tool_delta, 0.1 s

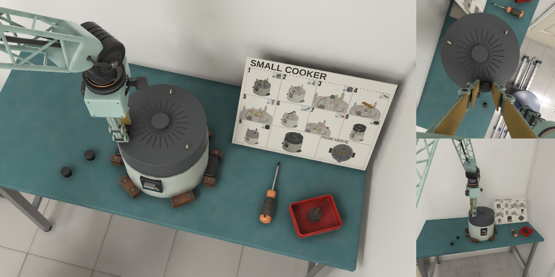R -219 1127 579, 0 100 1, -2 1 -100, 39. Base. Camera 2141, 0 90 44, 100 0 0

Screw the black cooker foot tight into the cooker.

R500500500500500459500 B500500500
